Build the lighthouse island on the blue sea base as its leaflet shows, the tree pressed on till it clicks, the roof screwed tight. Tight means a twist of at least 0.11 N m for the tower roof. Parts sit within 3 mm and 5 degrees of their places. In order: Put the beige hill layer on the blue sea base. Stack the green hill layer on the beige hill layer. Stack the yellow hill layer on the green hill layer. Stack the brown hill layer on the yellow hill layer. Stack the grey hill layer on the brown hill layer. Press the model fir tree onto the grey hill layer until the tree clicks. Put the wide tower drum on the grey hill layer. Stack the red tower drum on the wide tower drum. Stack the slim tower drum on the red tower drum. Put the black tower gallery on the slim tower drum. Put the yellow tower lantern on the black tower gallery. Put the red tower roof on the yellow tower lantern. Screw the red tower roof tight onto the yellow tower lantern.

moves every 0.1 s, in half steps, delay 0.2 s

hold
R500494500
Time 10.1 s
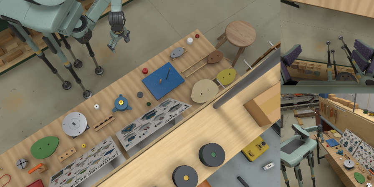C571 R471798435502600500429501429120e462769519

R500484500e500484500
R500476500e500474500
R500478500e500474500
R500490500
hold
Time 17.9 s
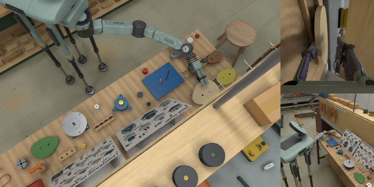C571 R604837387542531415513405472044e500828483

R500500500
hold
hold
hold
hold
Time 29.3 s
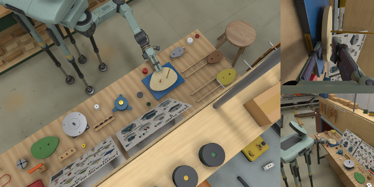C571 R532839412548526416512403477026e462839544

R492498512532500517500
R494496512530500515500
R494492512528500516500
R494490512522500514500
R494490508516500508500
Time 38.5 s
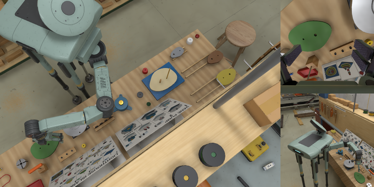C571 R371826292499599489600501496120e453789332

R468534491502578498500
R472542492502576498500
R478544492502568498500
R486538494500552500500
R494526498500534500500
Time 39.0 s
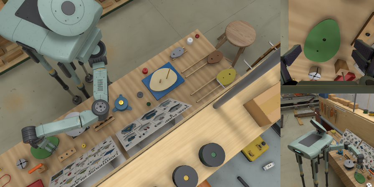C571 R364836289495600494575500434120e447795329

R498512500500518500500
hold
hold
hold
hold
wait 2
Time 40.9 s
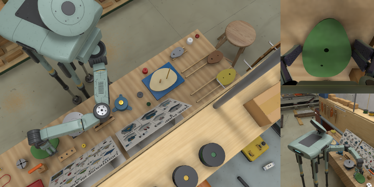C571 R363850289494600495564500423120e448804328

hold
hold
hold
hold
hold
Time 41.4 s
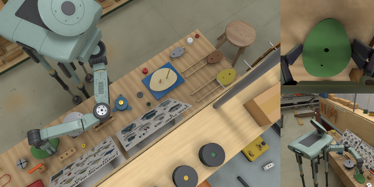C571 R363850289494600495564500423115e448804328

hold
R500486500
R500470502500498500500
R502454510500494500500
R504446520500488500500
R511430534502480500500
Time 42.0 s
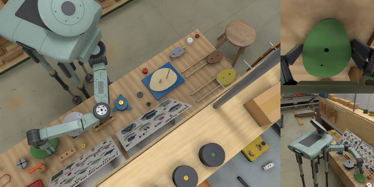C571 R363847290494600495564500423115e448802328

R519418546504470500500
R533412555504462500500e536430519
R543414563504456502500e550424527
R555422565504452500500
R563430567506450500500
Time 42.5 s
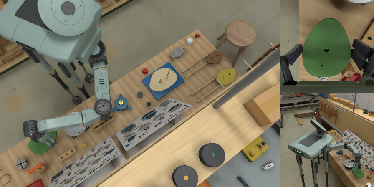C571 R366829299495600495579501439115e452791331

R569438565506450500500
R575444567506448500500
R581450567506446500500
R583454567506446500500
R587460567506446498500
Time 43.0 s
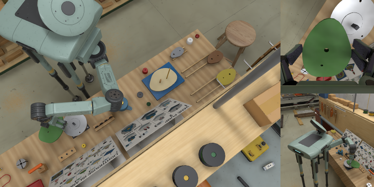C571 R383811317496600496598503479115e469777340

R589462564506444498500
R591468562506444498500
R593472562506446498500
R595476562504446498500
R597476562504444498500
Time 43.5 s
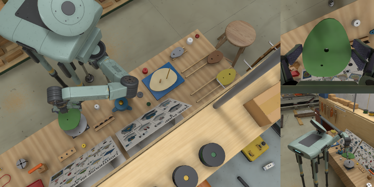C571 R405801334498600498596503528115e489770357

R599478562504444498500
R599482560504444498500
R599486558504444496500
R601488560504442496500
R601490558504444496500
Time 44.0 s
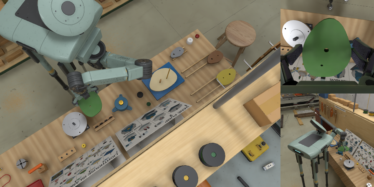C571 R432796351499600499567501574115e510769388

R601490556504444498500e534516629
R601492556502444498500e517502654
R601496556502444496500e501498658
R603498556502442494500e483494662
R603498552502444494500e465490655
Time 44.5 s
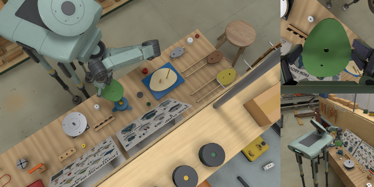C571 R455794365500600502528498596115e517772416

R603500552502444494500e454492641
R603504552500442494500e444492627
R607508550500438494500e440492613
R609510548500438494500e448498589
R601512542500440494500e461504563
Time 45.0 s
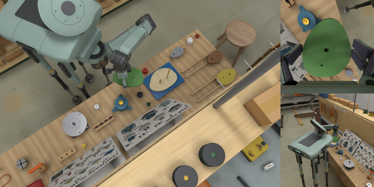C571 R481794379503600504478497597115e508771454

R593516536500442494500
R570514525500456494500
R548512515500470494500
R524506506500484496500
R508502500
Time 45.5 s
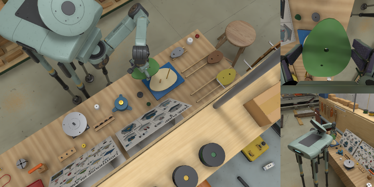C571 R504797390504600505433498575115e498771470

hold
hold
R516500500
R534500499
R552500499e502498496
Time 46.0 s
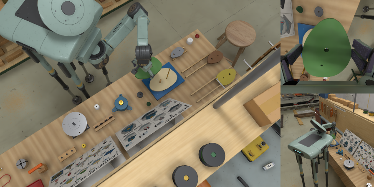C571 R507798390505600506428500570115e498771470

R560500497500500498500e490480496
R564500497e492480494
R568500499
R568500499
R562500497500500496500
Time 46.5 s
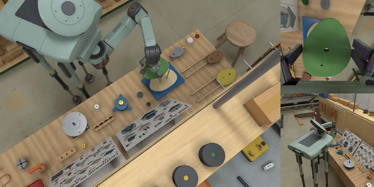C571 R520799390505600506428499570115e498770469

R546502497
R528506500
R512510500
R504512500
R500512500
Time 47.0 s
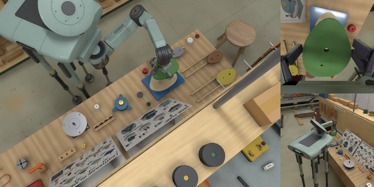C571 R534799390506600506428500570115e501771466

R498512500
R498512500
R498510500
R498506500
hold
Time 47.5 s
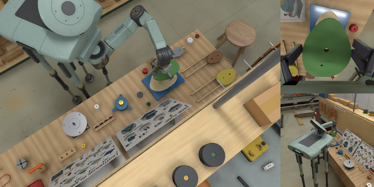C571 R534803390507600506428501570115e502773466

hold
R500500500
hold
R502500500498498502500
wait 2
R500500500
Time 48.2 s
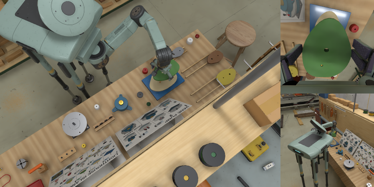C571 R534804390506600505428501569115e502773467

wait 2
R500508500
R498518500
R498534500
R500548500
R500562500
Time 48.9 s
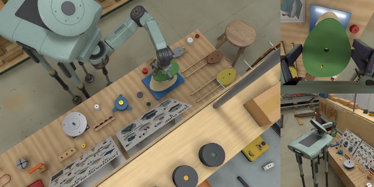C571 R534806390506600505428501569115e502774467

R500570500
R498570500
R500562500
R500546500
R498532500
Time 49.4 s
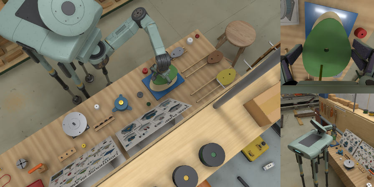C571 R534822390506600505428501569115e503782470

R500520500
R500514500
hold
R498502500
hold
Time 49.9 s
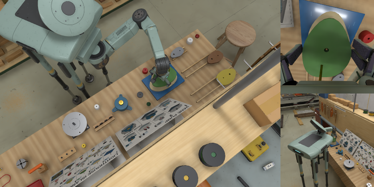C571 R535830390506600505428501569115e504786471

hold
R500506500
R500516500
R500532500
R500542500
R500540500
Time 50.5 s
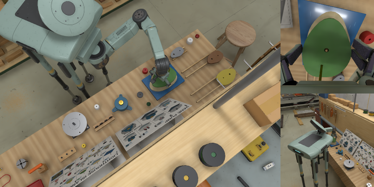C571 R535832390506600505428501569115e504787472

R500534500
R498522500
R500514500
hold
hold
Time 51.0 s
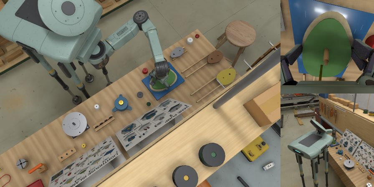C571 R535841390506600505428501569115e505791473

R500502500500502500515
hold
R500500500
hold
hold
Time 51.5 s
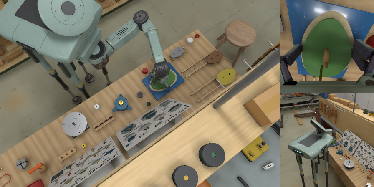C571 R535842390506600505428500570120e505792472

hold
R500488500
R500472498500498500491
R500454494500488500500
R500446488500476502500
R508434482500458502500
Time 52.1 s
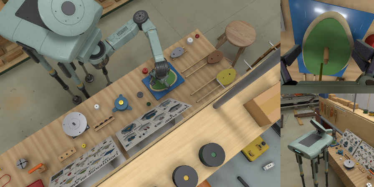C571 R534839390506600505428500569120e505790472

R518426478502440502500
R528424476502432502500
R534428475502430502500
R540430477502430502500
R544428475502432500500
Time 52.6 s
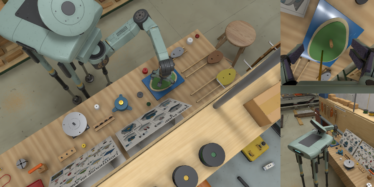C571 R539820384501600508404499529111e506775461

R542432477502440500500
R538436477500448500500
R526450484500464500500
R516466490500480500500
R508484496502490500500
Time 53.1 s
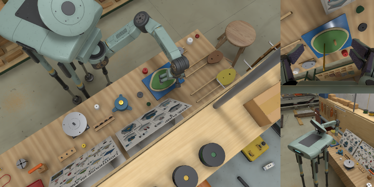C571 R548804379495600508403497478111e507766450

hold
R500500500500500498500
R500500500
hold
B501503500
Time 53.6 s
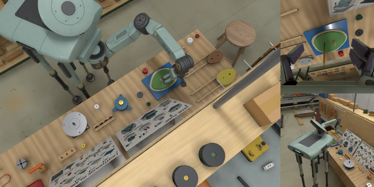C571 R550799378494600508405497468111e507763446

B504508500
B507513500
B511518500
B514523500
B516528500
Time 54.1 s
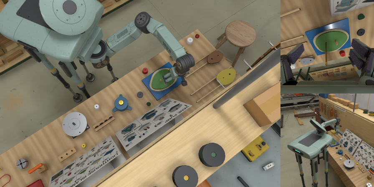C571 R553799380495600508405497468111e509763448

B518532500
B521536500
B523538500
B525542500
B525544500
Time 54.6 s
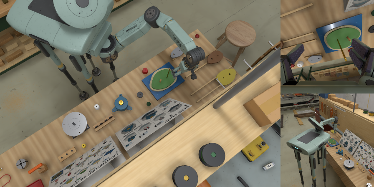C571 R567799389495600508405497468111e523763458

B525544500
B526545500
B526544500
B526544500
B525542500
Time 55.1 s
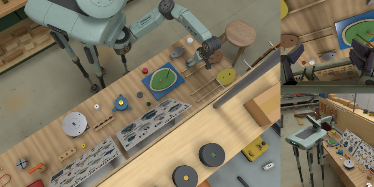C571 R588799404495600508405497468111e545763473

B524541500
B522537500
B520534500
B518531500
B515526500
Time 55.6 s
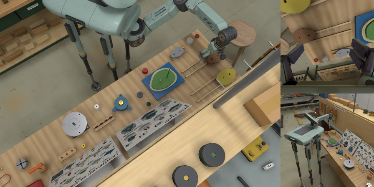C571 R609800419494600508405497468111e565763487

B513522500
B510517500
B506511500
B503506500
hold
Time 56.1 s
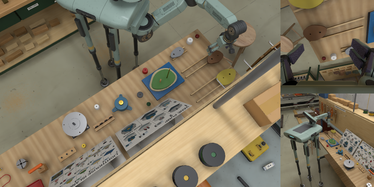C571 R621799427494600507405497468111e578763496

hold
hold
hold
R502502500500498500500
R508510494500490500500
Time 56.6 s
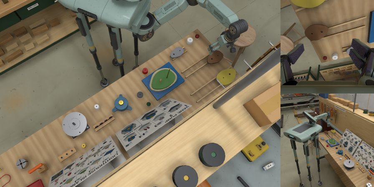C571 R622799428495600508405497468111e579763497

R518522486500478500500
R530534477502458502500
R540540471502442502500
R543540467502432502500
R543538467502426500500
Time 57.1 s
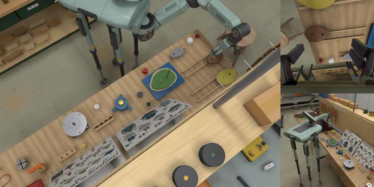C571 R627805425492599507414497448111e581765494

R541536469500426500500
R541534469500424500500
R539532469500424502500
R537530469502424502500
R538532471502424500500
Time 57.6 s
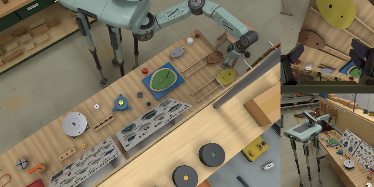C571 R638814417487599501464497407111e586768483

R536534471502424500500
R534536473502424500500
R534540473502426500500
R532546477500428500500
R526548480500436502500
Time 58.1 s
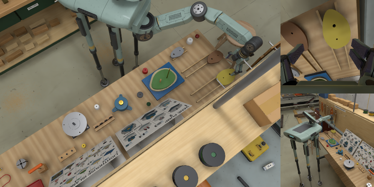C571 R648824409487599494538499407111e590774473

R518542488500454502500
R510532492500470500500
R504518496500484498500
hold
hold
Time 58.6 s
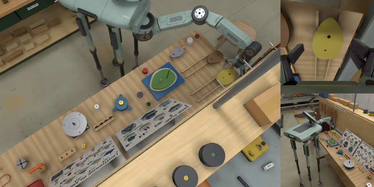C571 R652833406489599490569500428111e592777472

hold
R500510500
R500522498
R500534498
R500536498
R500534500
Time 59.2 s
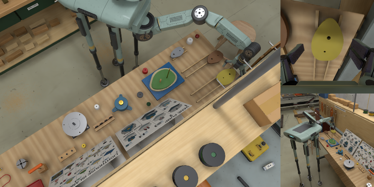C571 R652835406490599490570500428111e592778472

R500528500
R500520500
R500514500
R500508502
hold
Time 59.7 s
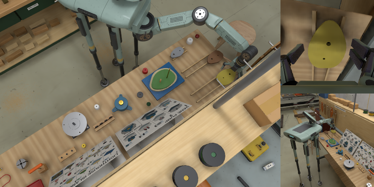C571 R652843405490599490570500428111e593781473

R500500500
R500500498500500500475
hold
R500500500
hold
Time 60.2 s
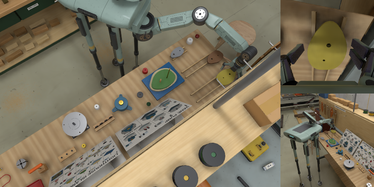C571 R652844405490599490570500428110e593782474

hold
hold
hold
hold
hold
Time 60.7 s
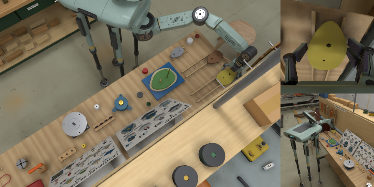C571 R653844405490599490570500428097e593782474

hold
R500486500
R500470500
R498456502500504500500
R498450504498510500500
R494442510498528498500
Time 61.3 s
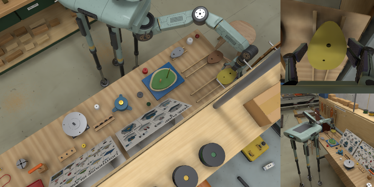C571 R652840405490599490570500428097e593781473

R492434514498548494500
R488434518496564492500
R486438518496574490500
R488450518496580490500
R490458516496580492500
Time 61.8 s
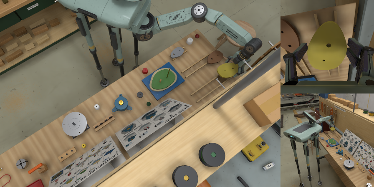C571 R650825409491599491537495407097e590775475

R490466516498580492500
R488472514498580492500
R488476514498580492500
R490478514498580494500
R490482514498578494500
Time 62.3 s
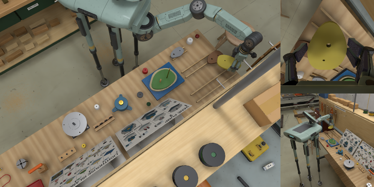C571 R647815413494600494466492406097e589772479

R490484512498580494500
R488486512500582494500e494494514
R488486514500580494500
R488486516500580496500
R488486516500582496500
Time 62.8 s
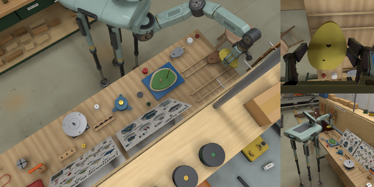C571 R645811416496600496413495452097e588771483

R488486514502580496500
R486486514502580496500
R486486516502580496500
R486484518502580498500
R486480518504580498500
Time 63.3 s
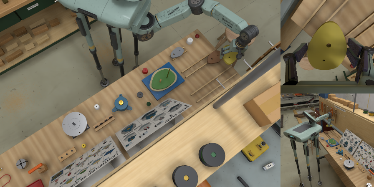C571 R641807420499600499403499522097e587771487

R484478518504582498500
R482476522504582498500
R480472524504578498500
R478466526504578500500
R476460528506580500500
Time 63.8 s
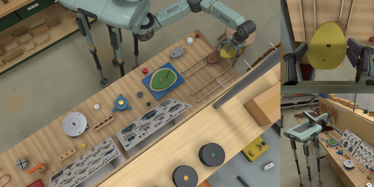C571 R637801426502600502448500585097e585772493

R473450532506576500500
R471444535506568500500
R476450528504552500500e480476516
R484466518502532502500e480474510
R492482510502516502500
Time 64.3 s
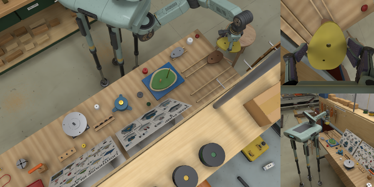C571 R630790433504600504505496600097e583769497

hold
hold
hold
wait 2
B498497500
B496493500
